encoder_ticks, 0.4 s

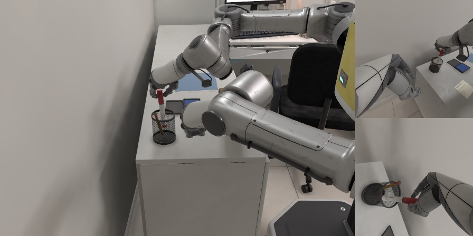R joints 82 37 -80 107 37 -95 55, 699 -76 161, 21 -56 -80, 94 35 0, 7, tips 16 34 134, 17 67 135, 7 48 68, -11 46 60. L joints 53 82 -47 110 -80 45 -141, 560 204 207, -14 -56 -82, -98 17 6, 15, tips 15 -29 134, 16 -74 135, 7 -46 80, -11 -44 71. Torso joints 576. Camera 577 900 645, 6 -86 -51, -100 -6 -2
2977,2463,1134,3263,2469,963,2671,7,16,34,134,17,67,135,7,48,68,-11,46,60,2646,2976,1508,3298,1141,2566,447,15,15,-29,134,16,-74,135,7,-46,80,-11,-44,71,576

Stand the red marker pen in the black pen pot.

2945,2446,1113,3253,2430,974,2689,0,16,41,132,18,60,133,7,48,69,-11,46,60,2645,2976,1508,3298,1141,2565,447,15,15,-28,134,17,-74,136,7,-47,80,-11,-43,71,576
